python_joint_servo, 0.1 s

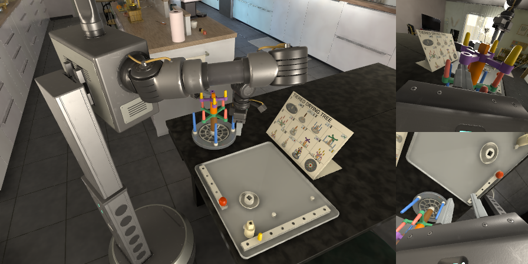R joints 103 53 -122 126 -67 -6 39, 404 -344 1084, 0 1 -100, -86 -51 0, 41. L joints 47 12 -56 40 -52 48 10, 590 -9 1027, 6 -100 0, -100 -6 0, 0. Torso joints 935. Base. Camera -272 -827 1753, 52 57 -64, 71 -70 -5
right.servo_j([1.794, 0.917, -2.128, 2.201, -1.173, -0.101, 0.685])
right.gripper.move(0.041)
left.servo_j([0.828, 0.202, -0.977, 0.690, -0.900, 0.844, 0.174])
left.gripper.move(0.000)
torso.move(0.935)
base.move(0.000, 0.000, 0.000)

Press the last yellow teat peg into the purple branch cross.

right.servo_j([1.744, 1.074, -2.168, 2.201, -1.153, -0.185, 0.541])
left.servo_j([0.827, 0.201, -0.975, 0.692, -0.900, 0.842, 0.174])
